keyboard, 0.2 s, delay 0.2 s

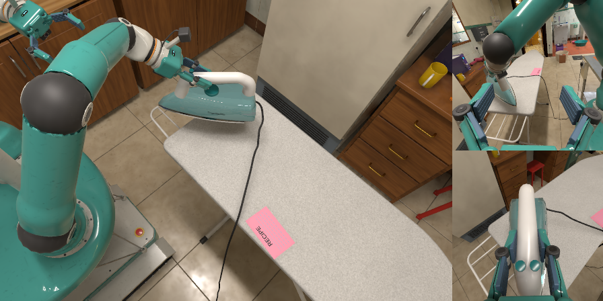R -18 634 553, 81 58 2, 4 -2 -100, 29. L -336 538 558, 85 7 -53, -53 22 -82, 96. Camera 1740, 5 88 47, 100 -6 0

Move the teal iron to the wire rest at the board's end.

R> a8 f2 w19 q8 x29
